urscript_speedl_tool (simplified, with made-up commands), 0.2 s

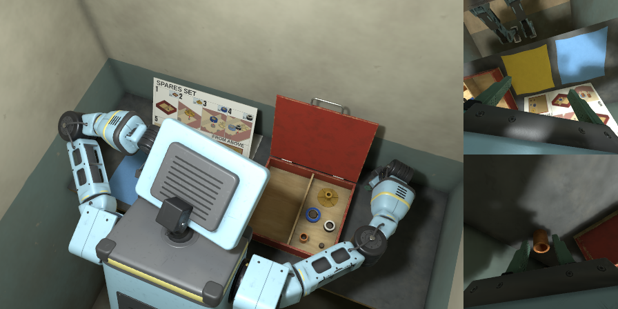R 406 1561 680, -19 95 24, -79 0 -61, 45. L -305 1278 618, 0 100 0, -63 1 78, 110. Base. Camera 1591, -7 88 47, 100 8 0

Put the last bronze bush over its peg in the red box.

right: speedl(in_tool([0.000, 0.000, 0.000, 0.00, 0.00, 0.00]), a=5)
right: rq_move(244)
left: speedl(in_tool([0.000, 0.000, 0.000, 0.00, 0.00, 0.00]), a=5)
left: rq_move(0)
set_base([0.000, 0.000, 0.00])
